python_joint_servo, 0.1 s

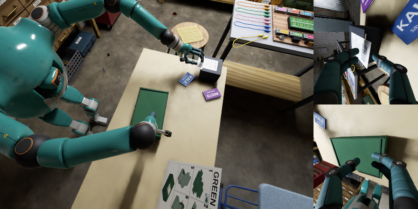R joints 119 43 -81 43 -58 83 -67, 675 -92 145, -2 43 -90, 4 -90 -43, 26, tips 0 -22 145, 12 21 147, -12 21 146. L joints 121 57 -128 57 -111 11 -112, 836 364 84, 83 3 -55, -55 -2 -83, 31, tips 0 24 146, 12 -23 146, -12 -25 146. Torso joints 387. Base. Camera 738 -274 769, -10 41 -91, 97 24 0
right.servo_j([2.081, 0.746, -1.422, 0.750, -1.008, 1.448, -1.173])
right.gripper.move(0.026)
right.move_thumb(0.000, -0.022, 0.145)
right.move_index(0.012, 0.021, 0.147)
right.move_middle(-0.012, 0.021, 0.146)
left.servo_j([2.107, 0.996, -2.236, 0.988, -1.929, 0.186, -1.959])
left.gripper.move(0.031)
left.move_thumb(0.000, 0.024, 0.146)
left.move_index(0.012, -0.023, 0.146)
left.move_middle(-0.012, -0.025, 0.146)
torso.move(0.387)
base.move(0.000, 0.000, 0.000)

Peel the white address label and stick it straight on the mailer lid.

right.servo_j([2.086, 0.749, -1.421, 0.753, -1.008, 1.450, -1.170])
right.move_index(0.012, 0.022, 0.147)
right.move_middle(-0.012, 0.022, 0.146)
left.servo_j([2.121, 0.969, -2.281, 0.950, -1.795, 0.165, -2.053])
left.gripper.move(0.022)
left.move_thumb(0.000, 0.019, 0.146)
left.move_index(0.012, -0.018, 0.146)
left.move_middle(-0.012, -0.021, 0.147)
torso.move(0.385)
